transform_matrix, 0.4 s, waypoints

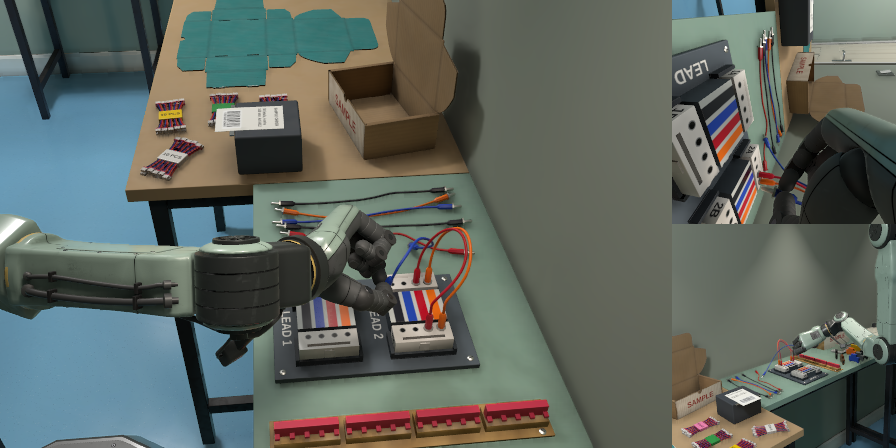R 535 10 92, 78 6 -62, -2 100 6, 0, tips 22 44 129, 25 65 131, 8 54 76, -13 52 67. Base. Camera 416 -525 633, 8 77 -64, 100 -9 1
matrix: -0.626 -0.025 0.779 0.535 0.030 0.998 0.056 0.010 -0.779 0.058 -0.624 0.092; gripper: 0.000; thumb: 0.022 0.044 0.129; index: 0.025 0.065 0.131; middle: 0.008 0.054 0.076; ring: -0.013 0.052 0.067
base: 0.000 0.000 0.000

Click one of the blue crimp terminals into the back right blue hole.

matrix: -0.564 -0.004 0.826 0.571 0.041 0.999 0.032 -0.008 -0.825 0.052 -0.563 0.072; thumb: 0.023 0.054 0.124; index: 0.027 0.056 0.126
